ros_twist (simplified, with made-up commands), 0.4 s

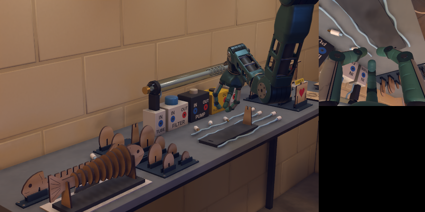R 320 -369 125, 25 -1 -97, 12 99 3, 23, tips 0 -20 152, 17 10 153, -17 10 152. Base. Camera 125 1584 711, 22 -93 -29, -97 -23 0

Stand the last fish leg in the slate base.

twist: {linear: {x: 0.113, y: 0.181, z: 0.009}, angular: {x: -0.02, y: 0.15, z: 0.67}}
gripper: {position: 0.023}
thumb: {thumb_x: 0.000, thumb_y: 0.000, thumb_z: 0.000}
index: {index_x: 0.000, index_y: 0.000, index_z: 0.000}
middle: {middle_x: 0.000, middle_y: 0.000, middle_z: 0.000}
cmd_vel: {linear: {x: 0.000, y: 0.000}, angular: {z: 0.000}}
